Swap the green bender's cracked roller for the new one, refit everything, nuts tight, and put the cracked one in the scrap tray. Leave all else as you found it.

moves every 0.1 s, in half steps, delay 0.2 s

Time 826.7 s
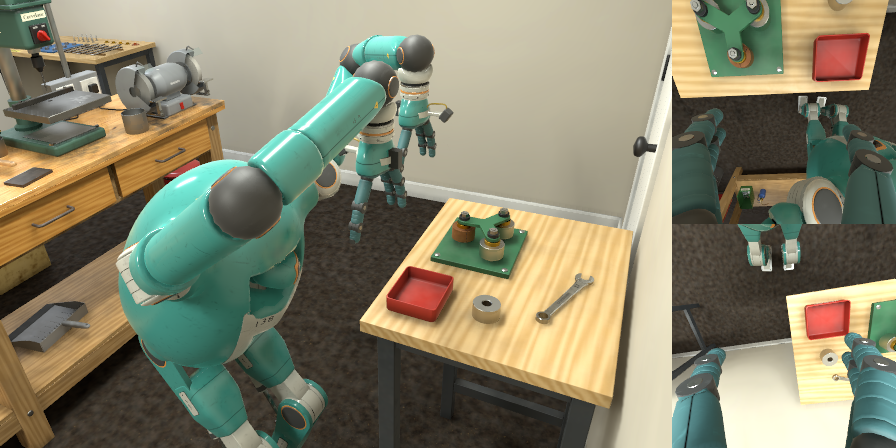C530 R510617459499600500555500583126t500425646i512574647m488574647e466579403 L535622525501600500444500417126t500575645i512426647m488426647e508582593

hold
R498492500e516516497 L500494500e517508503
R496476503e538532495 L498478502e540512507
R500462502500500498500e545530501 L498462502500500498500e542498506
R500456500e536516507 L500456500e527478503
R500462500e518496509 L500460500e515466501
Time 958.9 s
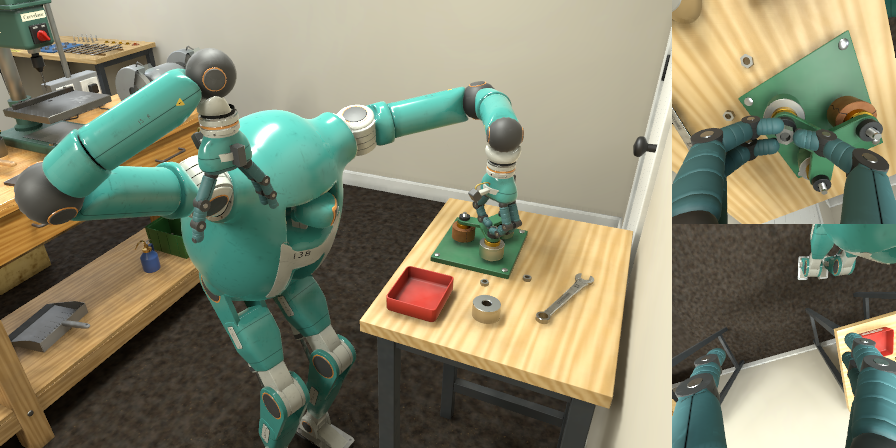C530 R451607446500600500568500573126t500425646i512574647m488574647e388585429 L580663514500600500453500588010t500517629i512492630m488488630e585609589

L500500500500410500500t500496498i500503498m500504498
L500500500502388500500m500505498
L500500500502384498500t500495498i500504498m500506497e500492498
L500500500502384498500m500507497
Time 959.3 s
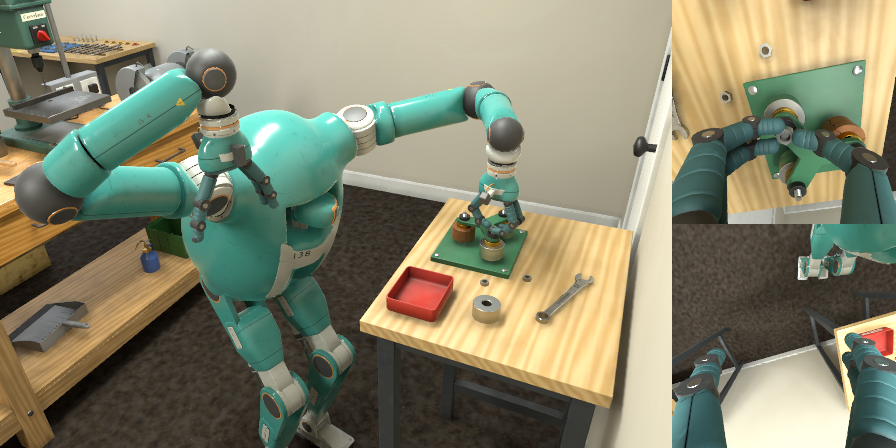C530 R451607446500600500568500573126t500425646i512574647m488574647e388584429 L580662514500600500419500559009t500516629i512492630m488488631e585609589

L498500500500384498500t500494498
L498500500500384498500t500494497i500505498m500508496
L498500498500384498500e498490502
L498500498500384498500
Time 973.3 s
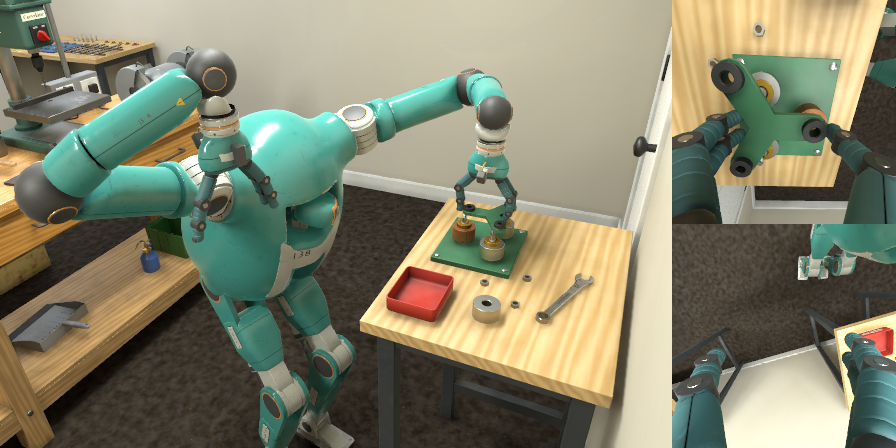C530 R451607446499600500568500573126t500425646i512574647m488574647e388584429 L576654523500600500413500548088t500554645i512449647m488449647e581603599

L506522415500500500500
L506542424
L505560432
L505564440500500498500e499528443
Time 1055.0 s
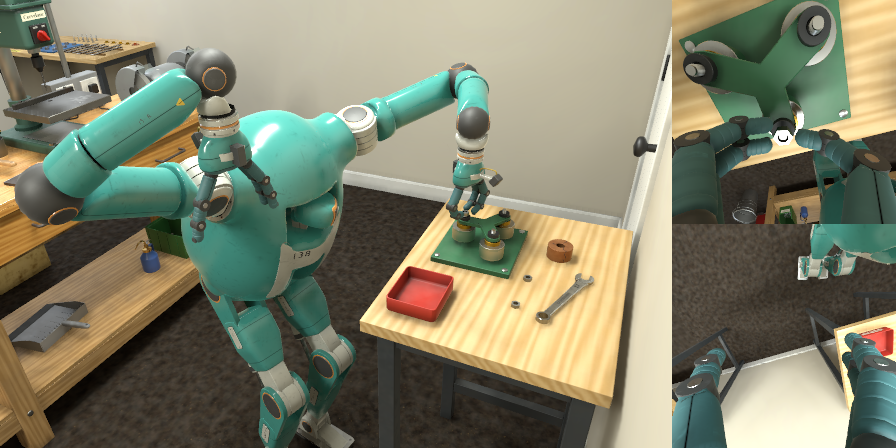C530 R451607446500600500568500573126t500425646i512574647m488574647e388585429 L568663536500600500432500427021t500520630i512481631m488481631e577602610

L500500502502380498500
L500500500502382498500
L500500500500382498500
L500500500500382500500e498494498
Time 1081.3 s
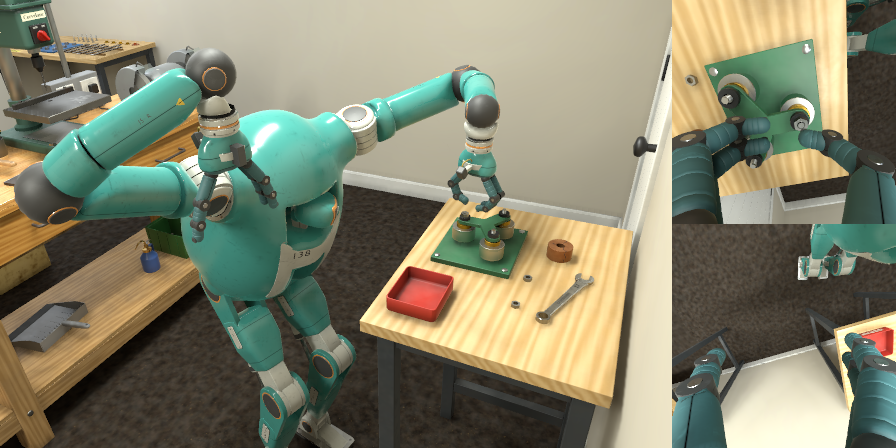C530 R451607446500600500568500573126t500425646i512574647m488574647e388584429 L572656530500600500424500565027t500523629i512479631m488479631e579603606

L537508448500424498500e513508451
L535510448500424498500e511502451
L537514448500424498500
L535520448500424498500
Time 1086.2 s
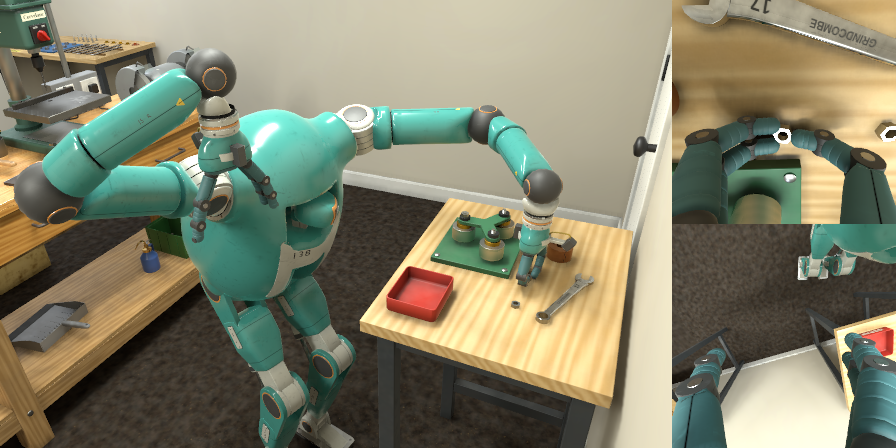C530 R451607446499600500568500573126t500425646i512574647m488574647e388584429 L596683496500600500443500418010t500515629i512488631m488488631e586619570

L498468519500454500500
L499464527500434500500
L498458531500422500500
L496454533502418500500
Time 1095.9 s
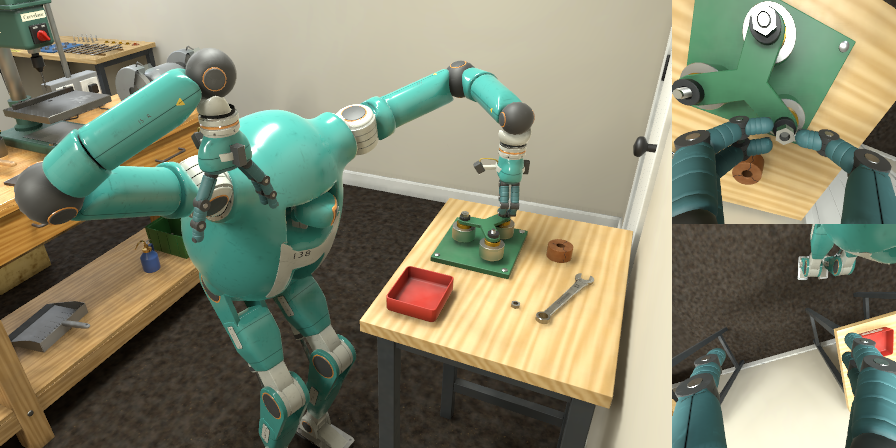C530 R451607446500600500568500573126t500425646i512574647m488574647e388585429 L592663537500600500515500599021t500520629i512482631m488481631e577601611

Lt500501500i500505500m500505500
Lt500502500i500505500m500505500
Li500505500m500505500
Li500505500m500505500
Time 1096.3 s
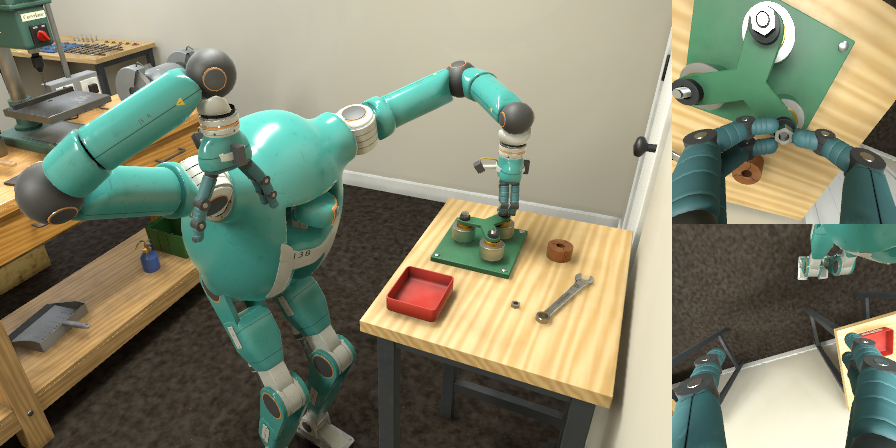C530 R451607446500600500568500573126t500425646i512574647m488574647e388585429 L592663538500600500515500599012t500517630i512488631m488487631e577601611

Lt500499500i500501500m500501500
Lt500496498i500502498m500502498
Lt500493497i500503497m500503497
L500500500500508500500t500493497i500505497m500505497
L500500500500550500500m500505497
L500500500498594500500t500493497i500506497m500506497
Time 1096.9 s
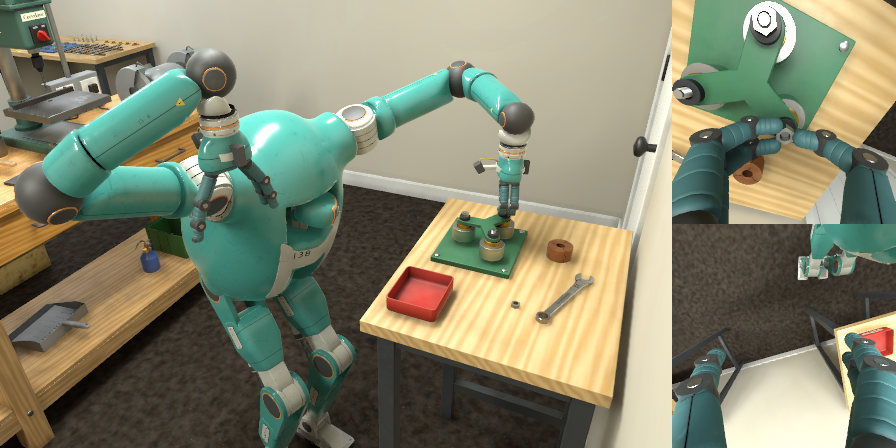C530 R451607446500600500568500573126t500425646i512574647m488574647e388585429 L592663537500600500515500599009t500517629i512491631m488490631e577601611

L500500500498614500500
L502500500500618500500e500496498
L502500500500618500500t500494497m500507497
L502500500498618502500
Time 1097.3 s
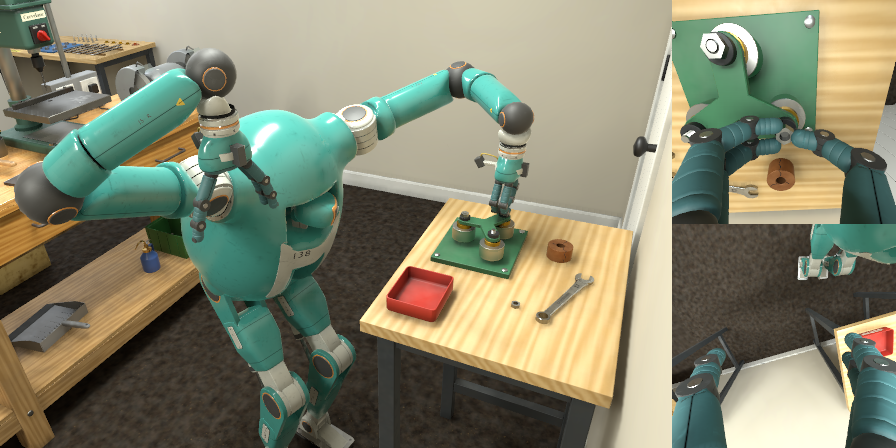C530 R451607446500600500568500573126t500425646i512574647m488574647e388585429 L592663537500600499566500575008t500516629i512491631m488490631e577602611

L502500500498620502500
L502500498500620500500
L502500498500618500500
L502502498498618500500e500496498
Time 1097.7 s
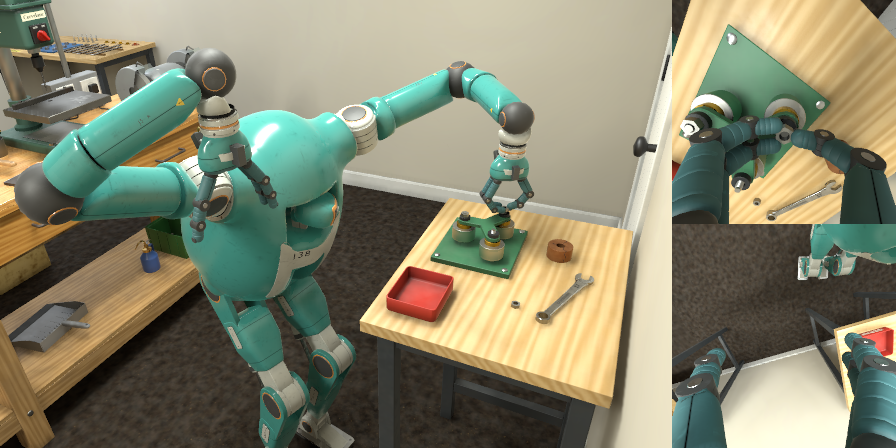C530 R451607446500600500568500573126t500425646i512574647m488574647e388585429 L592663538500600500600500496008t500515629i512490631m488490631e577602611

L502502498498620502500
L501500496498620500500
L501500496498620500500
L501502496498620500500
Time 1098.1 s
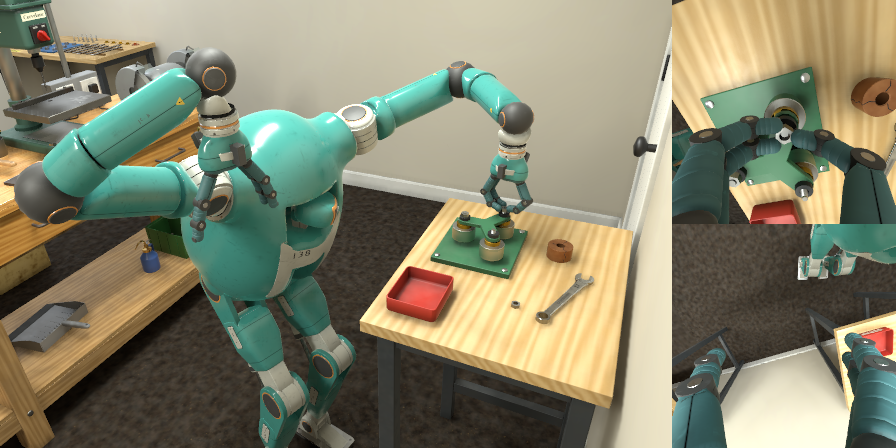C530 R451607447500600500568500573126t500425646i512574647m488574647e388584429 L592663538500600500560500420008t500515629i512490631m488490631e577602611

L499502496498618502500
L499500496498618502500
L499502496498620500500e500498498
L499502496498620500500
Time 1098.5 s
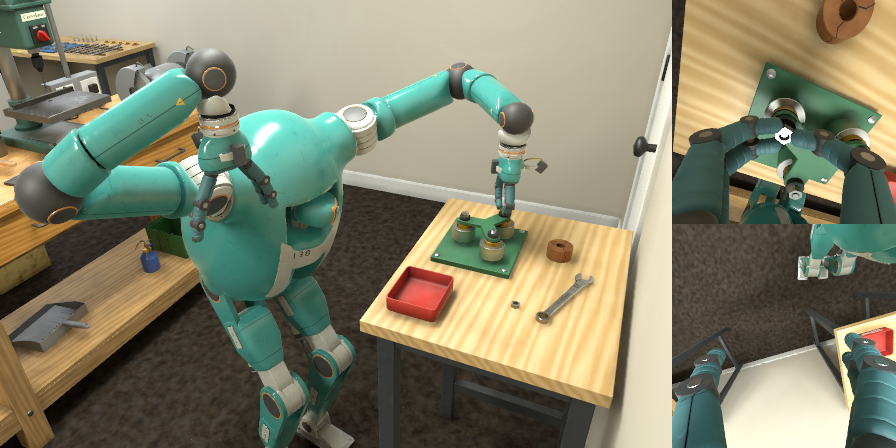C530 R451607447500600500568500573126t500425646i512574647m488574647e388584429 L592663538500600500475500403008t500515629i512490631m488490631e577603611

L499500496498620500500
L499502496498620502500
L497502496500618502500
L497500496500618502500
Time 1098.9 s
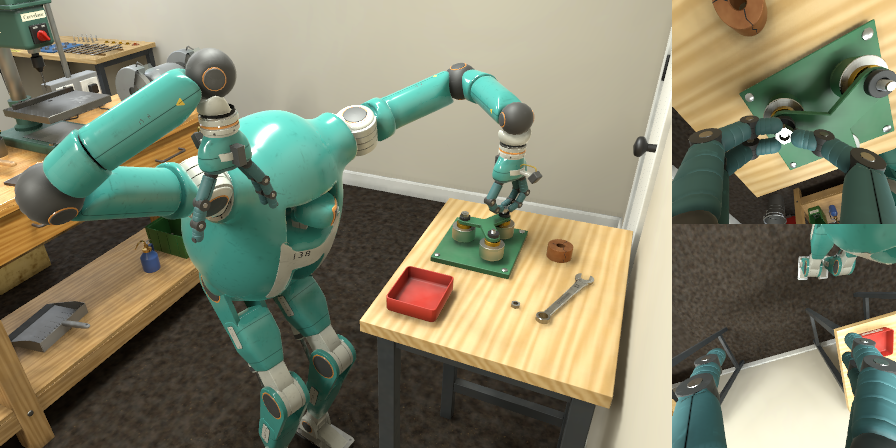C530 R451607446500600500568500573126t500425646i512574647m488574647e388585429 L592663538500600500409500458008t500515629i512490631m488490631e577603611

L498500498498620502500e500496498
L498502498498620502500
L498502498498620502500
L498500498498612502500
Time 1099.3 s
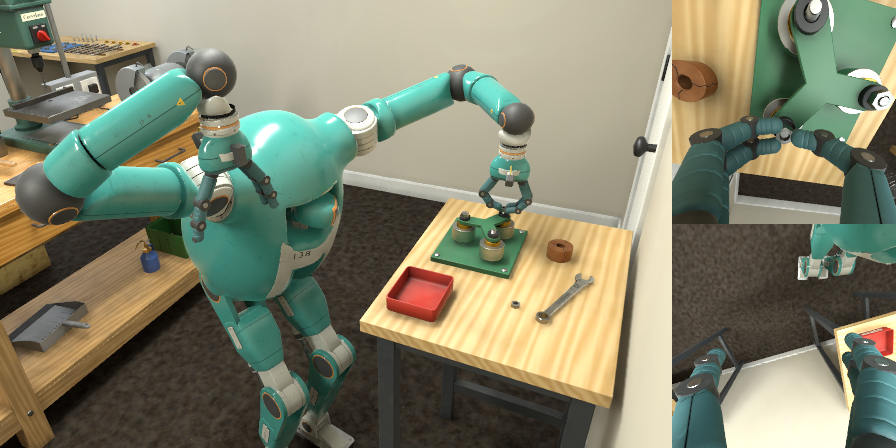C530 R451607446500600500568500573126t500425646i512574647m488574647e388585429 L592663537500600500410500544008t500515629i512490631m488490631e577603611

L498500498500570502500
hold
L498500500500504500500
hold
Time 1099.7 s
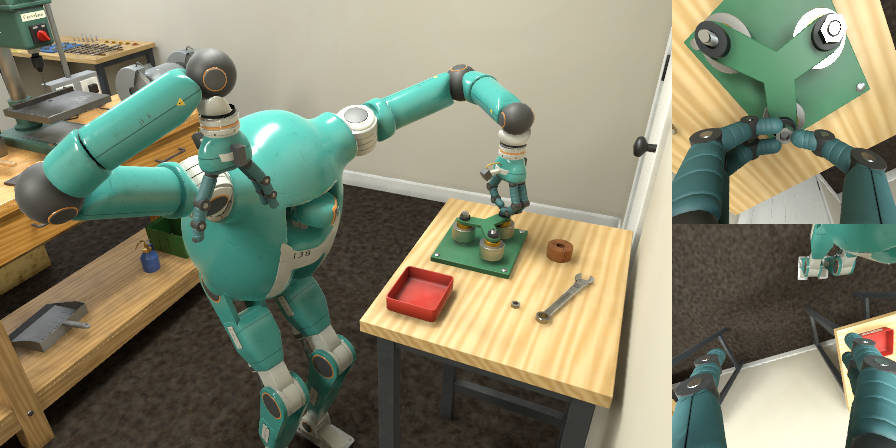C530 R451607446499600500568500573126t500425646i512574647m488574647e388585429 L592663537500600500464500593008t500515629i512491631m488490631e577604611

hold
L498500500500494500500t500495498i500504498m500505497
L498500500500484500500t500498499i500501499m500502499
L500500500500446500500t500501500i500499500m500499500
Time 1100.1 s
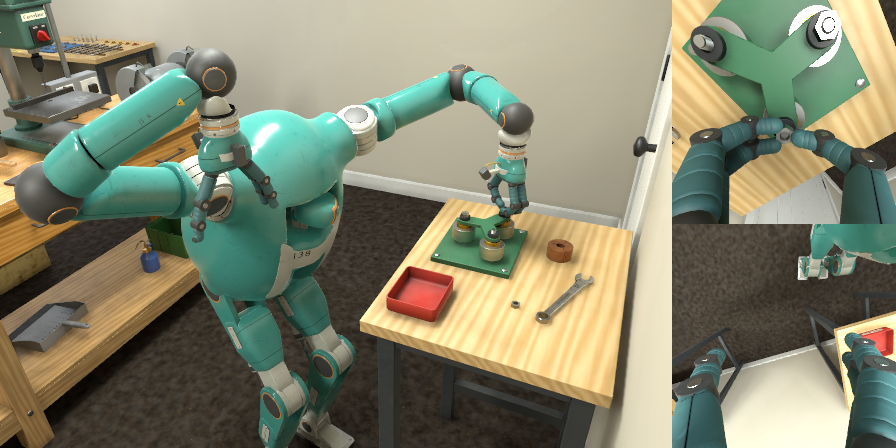C530 R451607446500600500568500573126t500425646i512574647m488574647e388585429 L592663537500600500466500594008t500515629i512491631m488490631e577604611

L500502498502404500500t500502500i500498500m500498500
L500502498502384500500t500504500i500496500m500497500e500494498
L500500500502382500500t500504500i500495500m500496500
L500498500502382498500t500506500i500491499m500492499
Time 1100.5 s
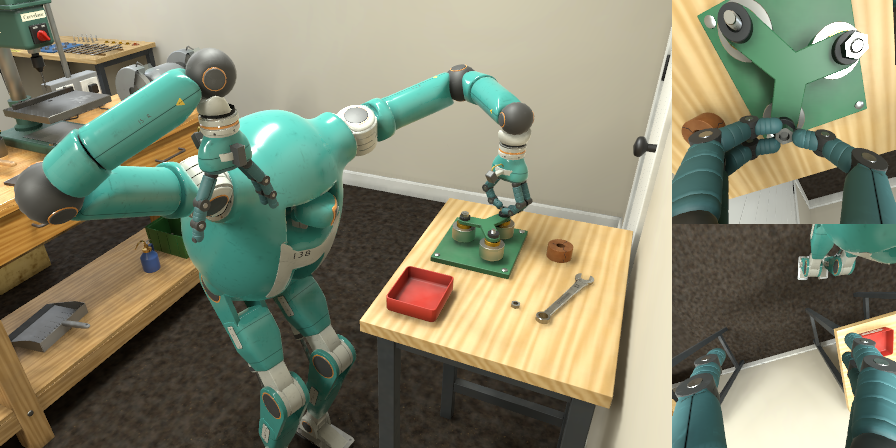C530 R451607446500600500568500573126t500425646i512574647m488574647e388585429 L592663537500600500432500574010t500517629i512490631m488489632e577604611

L500500500502382498500t500502500i500494500m500494499
L500502500500382498500t500499500i500496500
L502500500500382498500i500499500m500499500
L502500500502382498500e500494498
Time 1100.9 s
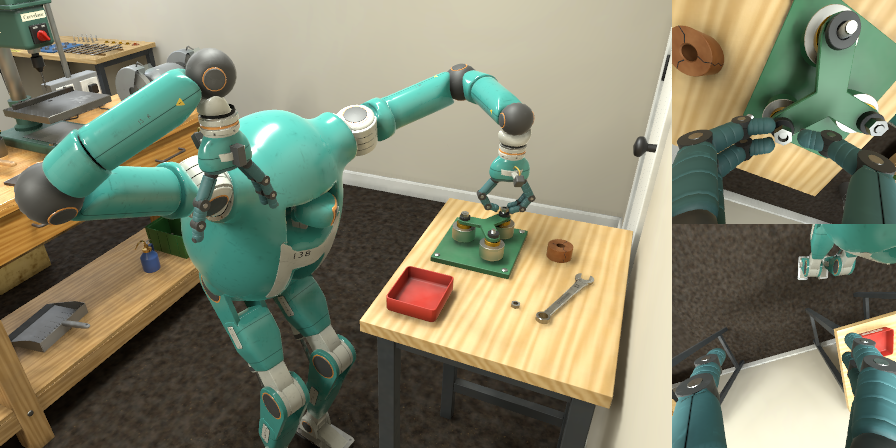C530 R451607446500600500568500573126t500425646i512574647m488574647e388585429 L592663537500600500400500495023t500522629i512482631m488482631e577603611

L500500500502382500500
L500500500500382500500
L500500500502382498500
L500500500502382498500
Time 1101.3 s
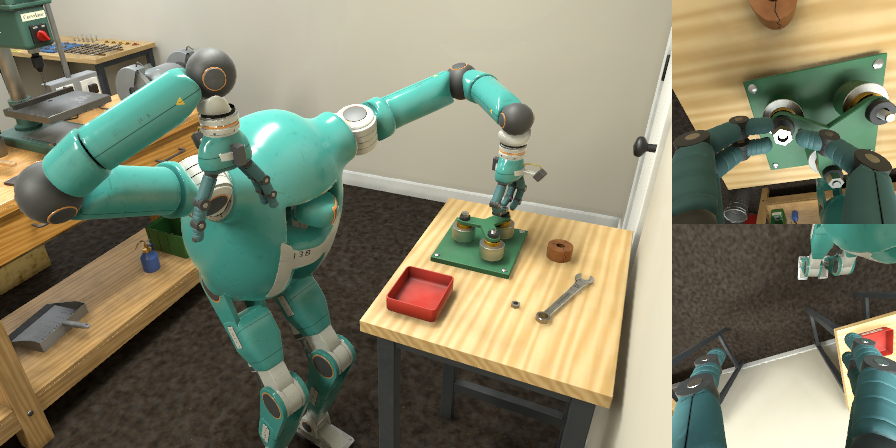C530 R451607446500600500568500573126t500425646i512574647m488574647e388584429 L592663537500600500441500419022t500520629i512482631m488481631e577602611

L500500500502382500500
L500500502500380500500e498492498
L500500502500382498500
L500500500502382498500
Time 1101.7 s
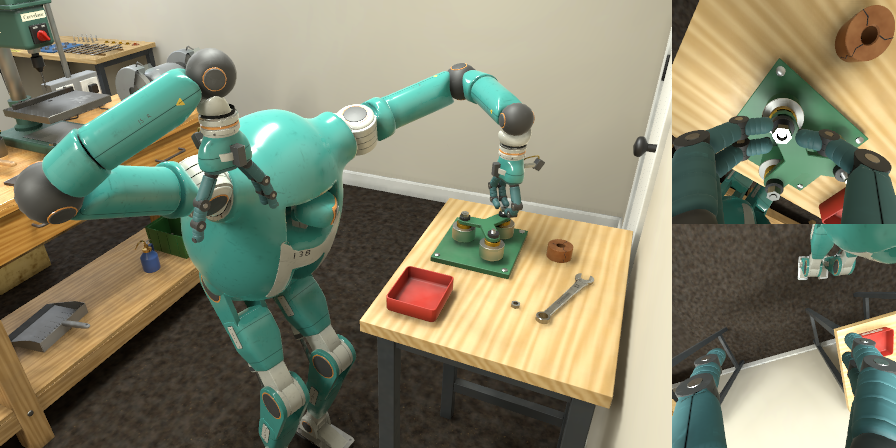C530 R451607446500600500568500573126t500425646i512574647m488574647e388584429 L592663537500600500525500403021t500520629i512482631m488481631e577603611

L500500500502382500500
L500500500502382500500
L500500500502382498500
L500500500502382498500
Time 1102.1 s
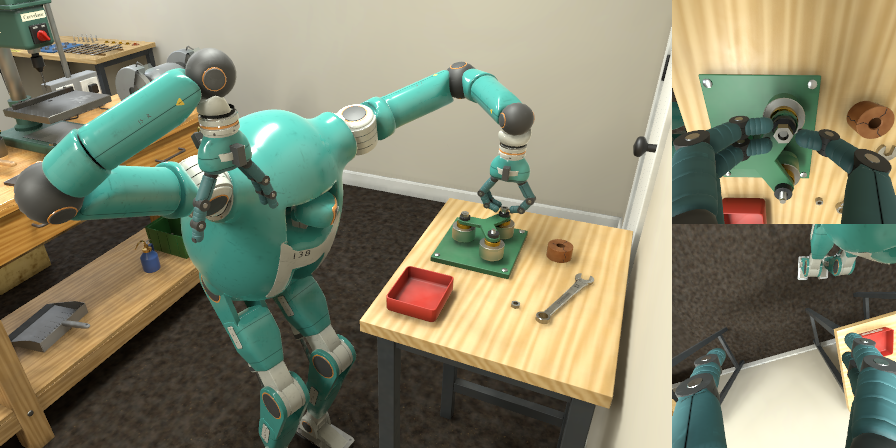C530 R451607446500600500568500573126t500425646i512574647m488574647e388584429 L592663537500600500591500458021t500520629i512482631m488481631e577602611

L500500500500382498500e498494500
L500500500500382500500
L500500500500382500500
L498502500502382500500
